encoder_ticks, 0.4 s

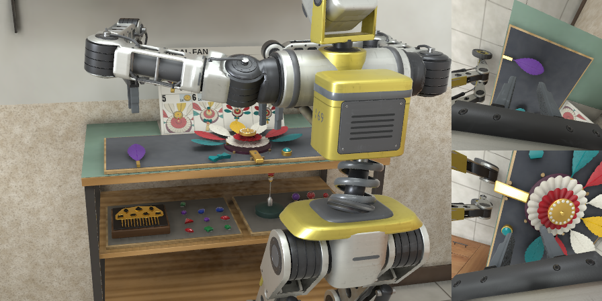R joints 92 8 -92 90 92 -88 -40, 408 40 99, 0 0 -100, 85 53 0, 48. L joints 121 73 -116 93 -81 93 114, 425 432 165, 0 0 -100, 99 10 0, 40. Torso joints 376. Base. Camera -1064 510 561, 92 -21 -34, -22 -98 1
3092,2137,996,3069,3093,1051,1592,48,3419,2879,729,3103,1122,3103,3342,40,376,0,0,2048

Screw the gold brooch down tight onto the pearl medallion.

3079,2191,978,3167,3075,1068,1128,48,3419,2879,733,3100,1123,3108,3341,40,372,0,0,2048
